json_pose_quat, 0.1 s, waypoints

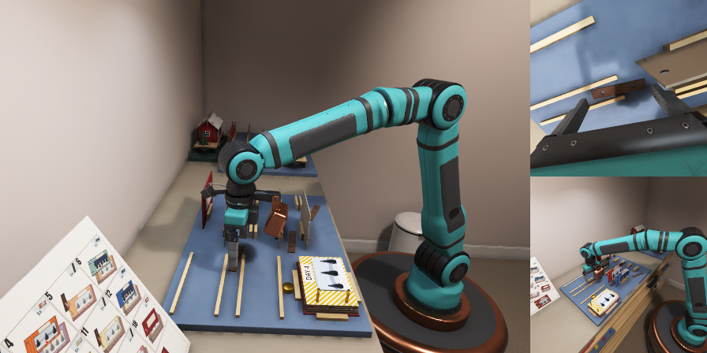R 276 -722 52, 0 0 -100, -98 22 0, 110. Base. Camera 970 -741 532, -92 10 -38, 9 99 5
{"arm": {"position": [0.276, -0.722, 0.052], "rotation": [0.001, 0.624, -0.781, -0.001], "gripper": 0.110}, "base": [0.000, 0.000, 0.000]}

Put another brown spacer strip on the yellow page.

{"arm": {"position": [0.276, -0.722, 0.035], "rotation": [0.000, 0.623, -0.782, 0.000]}}
